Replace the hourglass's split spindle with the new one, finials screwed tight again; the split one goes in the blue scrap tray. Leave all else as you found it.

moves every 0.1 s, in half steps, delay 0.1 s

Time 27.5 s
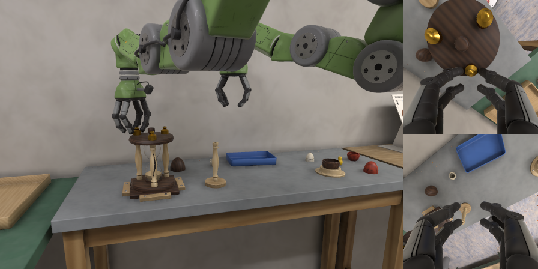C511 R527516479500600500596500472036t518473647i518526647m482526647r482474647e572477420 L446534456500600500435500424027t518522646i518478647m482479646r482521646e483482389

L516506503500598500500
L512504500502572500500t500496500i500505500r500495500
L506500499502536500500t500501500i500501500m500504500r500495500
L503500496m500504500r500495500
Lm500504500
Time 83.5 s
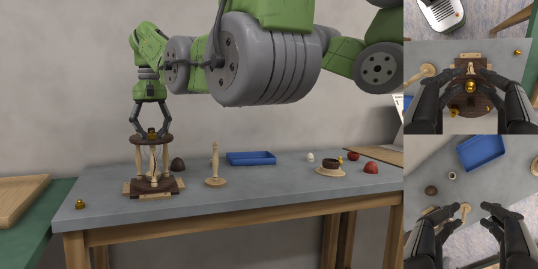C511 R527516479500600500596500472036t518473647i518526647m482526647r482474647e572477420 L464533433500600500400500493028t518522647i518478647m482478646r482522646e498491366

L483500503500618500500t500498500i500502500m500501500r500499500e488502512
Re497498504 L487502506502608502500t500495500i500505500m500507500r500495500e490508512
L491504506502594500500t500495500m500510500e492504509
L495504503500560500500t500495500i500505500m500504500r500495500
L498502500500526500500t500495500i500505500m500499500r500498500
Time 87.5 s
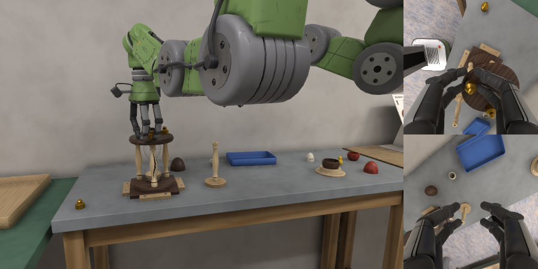C511 R527516479500600500596500472036t518473647i518526647m482526647r482474647e572477420 L460534435501600500440500580010t518513646i518486646m482482647r482518647e496492369

Lm500514495r500484494
Lm500514495
L502498498500498500500i500503499m500513495
L505498495500476500500t500504502i500496503m500506498r500492498
L508498491500448500500t500505502i500493503m500504499r500494498
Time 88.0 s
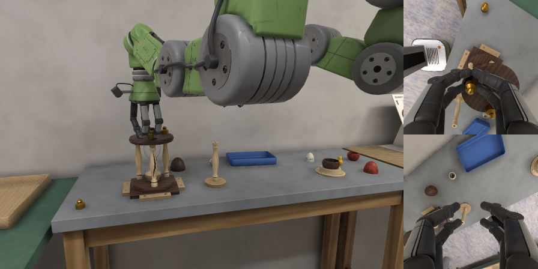C511 R527516479500600500596500472036t518473647i518526647m482526647r482474647e572477420 L460534435500600500438500579000t518508643i518494642m482483646r482517647e496492369

L512498490500418500500t500504501i500495502m500505498
L516498491500396500500t500498499i500502499m500511496r500488495
L520498494500382500500t500494498i500508497m500514495r500485494
L519500496500378500500
L520498500500376500500t500497499i500505498m500513495
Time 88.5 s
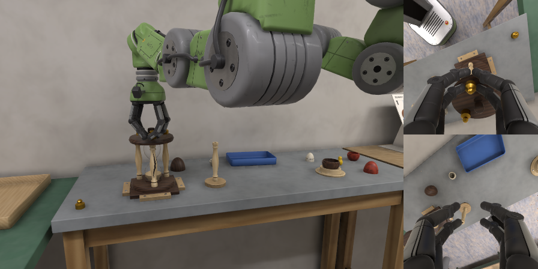C511 R527516479500600500596500472036t518473647i518526647m482526647r482474647e572477420 L464534433500600500400500506000t518508644i518494643m482483646r482517646e498488366

Re497498504 L520498504500376500500t500500499i500501500m500511496r500487496e506492501
L517498507500378500500t500505502i500493503m500504499r500495499e503500507
L514498511500382500500e500500510
L510498510500392498500t500501501i500498501m500507498r500490497e498498512
L508498510502406498500t500496499i500505498m500512496r500487495e498498512
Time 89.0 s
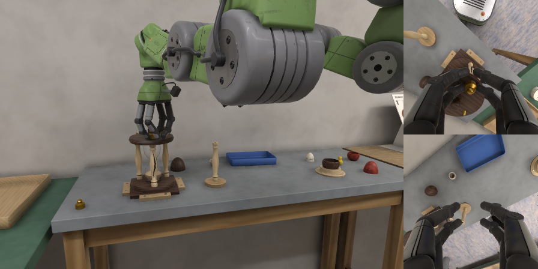C511 R527516479500600500596500472036t518473647i518526647m482526647r482474647e572476420 L468534435500600500447500415006t518512645i518489645m482483646r482518647e500486366

L505500507500438500500t500498499i500503498m500509497r500490496
L502500502500474500500t500506501i500495501m500502499r500497499
L502496498t500512502i500487503m500497500r500504500
L503494496502502500500t500512502i500486503m500495500r500504500
L501494494500524500500t500507501r500505500
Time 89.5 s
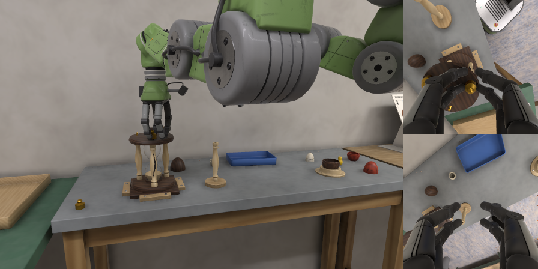C511 R527516479500600500596500472036t518473647i518526647m482526647r482474647e572477420 L468534437500600500481500402016t518517646i518485645m482481646r482519647e500485367

L498494489500552500500r500503500
L494494487500584500500r500501500
L491496484500606500500
L487498483500616500500
L484500487500622500500
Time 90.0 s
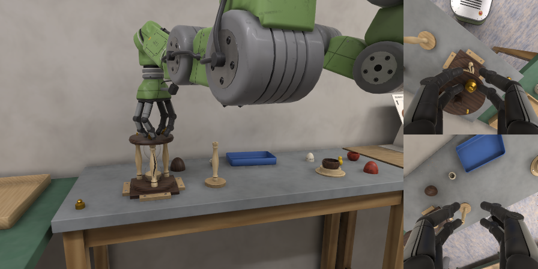C511 R527516479500600500596500472036t518473647i518526647m482526647r482474647e572477420 L467533434500600500426500433027t518522647i518478646m482478646r482522647e500487366

L483500491500624500500
L482498497500624500500
L484500499500622500500e488508510
L485500503502618500500t500498500i500501500m500501500r500498500e490502510
L487504506502608500500t500495500i500505500m500507500r500495500e490502510
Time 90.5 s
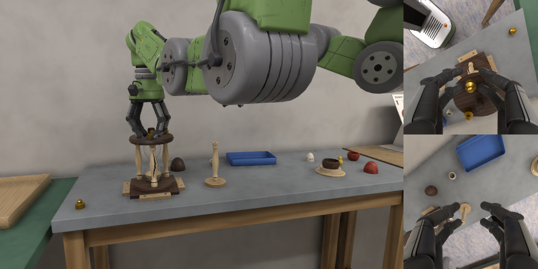C511 R527516479500600500596500472036t518473647i518526647m482526647r482474647e572477420 L462533433501600500407501536028t518522647i518478646m482478646r482522647e497492367

L489504506502594502500t500495500m500510500r500495500
L495502503500560502500t500495500i500505500m500505500r500495500
L500500500t500495500i500505500m500499500r500498500
L500502498500504500500i500505500r500500499e500496502
Lt500498499i500503499m500506498r500494498e500496500
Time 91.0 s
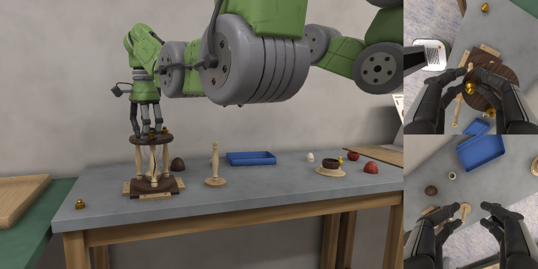C511 R527516479500600500596500472036t518473647i518526647m482526647r482474647e572477420 L460534435500600500440500580014t518514647i518484647m482481647r482519647e496493369

L503500494500478500500t500496498i500507497m500512496r500489496
L508500491500448500500t500493496i500510495m500517494r500485495
L512498490500416500500i500510496m500517494r500485495
L516498491500394500500t500496498i500506497
L520498494500382500500i500503499
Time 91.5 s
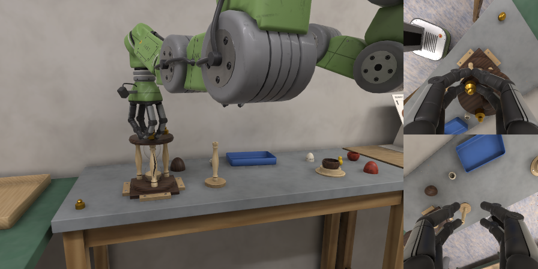C511 R527516479500600500596500472036t518473647i518526647m482526647r482474647e572477420 L462535433500600500412500547000t518508643i518494643m482483646r482517646e497490367

L519498496500378500500t500503502i500495502m500509498r500493498
L520498500500378500500t500505502i500493502m500506498r500495498e509486498
L520498504500376500500t500504502i500495502m500507498r500493498e506492501
L517498507500378500500t500498499i500502499m500513495r500488496e503498507
L514498511500382500500t500494498i500508497m500516494r500484494e500496510
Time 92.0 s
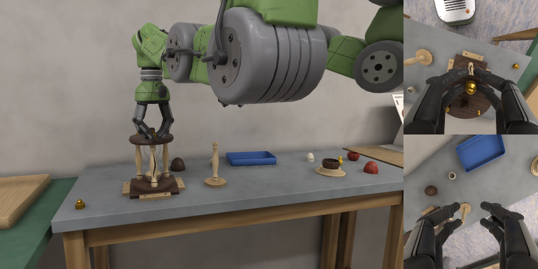C511 R527516479500600500596500472036t518473647i518526647m482526647r482474647e572477420 L467534434500600500417500444007t518512645i518489644m482483647r482518647e500486365

L510498510500392500500e498498512
L506498509500406498500i500505498
L503498507500438498500t500501500i500499500m500512496r500488496
L502498500500474500500t500508501i500492502m500504498r500496498
L502496498t500513503i500485504m500496500r500503500
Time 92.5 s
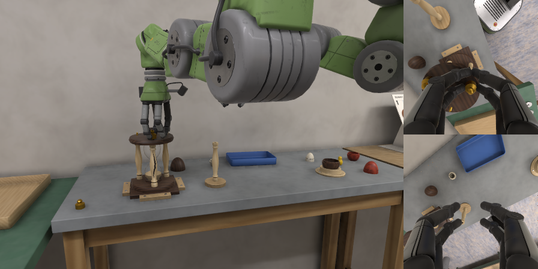C511 R527516479500600500596500472036t518473647i518526647m482526647r482474647e572477420 L468534437501600500480500402000t518508644i518494643m482483647r482517647e500484367

L501494496502502500500t500512503i500486504m500495500r500504500
L499492494502524500500m500495500r500505500
L498494489500552500500t500503500m500497500r500503500
L496496487500582500500i500498500m500499500r500501500
L493498484500604500500
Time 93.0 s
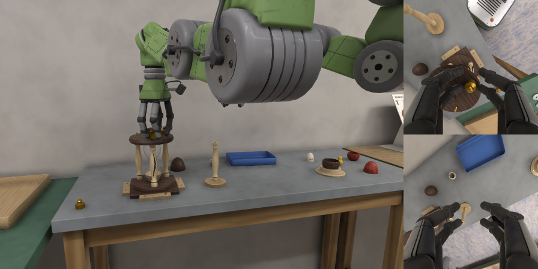C511 R527516479500600500596500472036t518473647i518526647m482526647r482474647e572477420 L468533436500600500458500409026t518521647i518479647m482478647r482522647e500485367

L489498484500618500500
L484498487500622500500
L483500493500624500500
L483500495500624500500
L482500499500622502500e488512510
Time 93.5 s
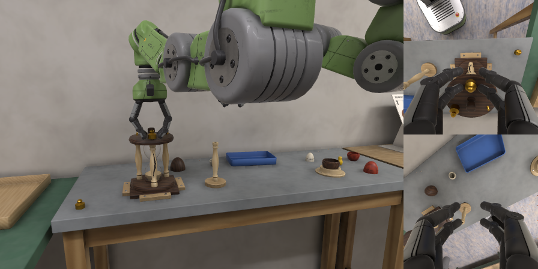C511 R527516479500600500596500472036t518473647i518526647m482526647r482474647e572477420 L464533433501600500400501493027t518522646i518478647m482478647r482522647e498490366

L483500503502618502500t500499500i500502500m500502500r500499500e488506510
L487502506500608500500t500495500i500505500m500505500r500495500e490502512
Re497498504 L491504506500594500500m500505500e489508514
L495504503500562500500t500496500i500505500m500505500r500495500e494508509
Lt500496500i500505500m500501500r500498500
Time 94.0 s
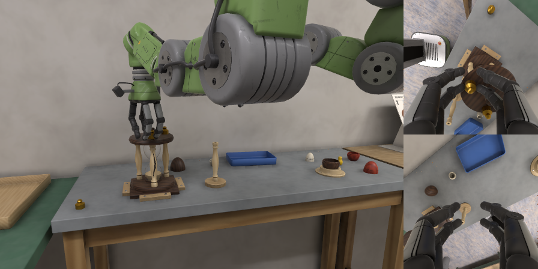C511 R527516479500600500596500472036t518473647i518526647m482526647r482474647e572477420 L460534435500600500436501577019t518517646i518482647m482481647r482519647e496492369

Lt500499500i500501499m500502499
L502500498502500500500t500497499i500505498m500507498r500493498
Lt500494498i500509496m500512496r500487496
Lt500492496i500512495m500515494r500485494
Lt500494497
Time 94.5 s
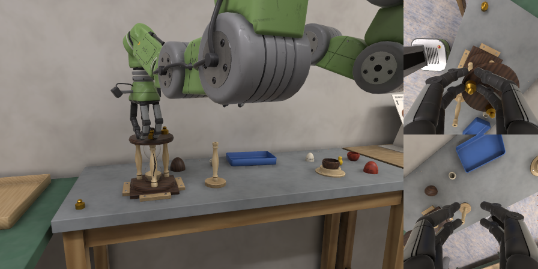C511 R527516479500600500596500472036t518473647i518526647m482526647r482474647e572477420 L460534435500600500440500580005t518512645i518490644m482483647r482518647e496493369

Li500505498
Lt500499500m500514495
L501498496t500505502i500494503m500506498r500494498
Li500493503m500505499r500495499
Li500494502m500506498r500494498
L500498498t500498499i500503499m500511496r500488496
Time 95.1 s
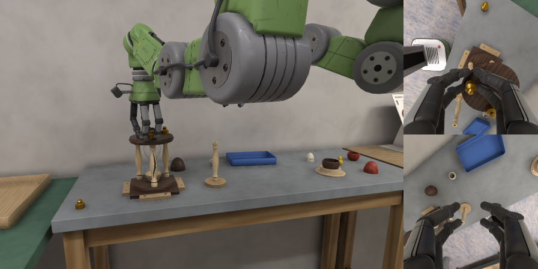C511 R527516479500600500596500472036t518473647i518526647m482526647r482474647e572477420 L460534435500600500440500580006t518513645i518490644m482482646r482519647e496493369

Lt500495498i500508497m500515495r500485495
Lt500495498
L503498494500480500500i500504498m500514495
L506498491500450500500r500486495
L510498490500420500500
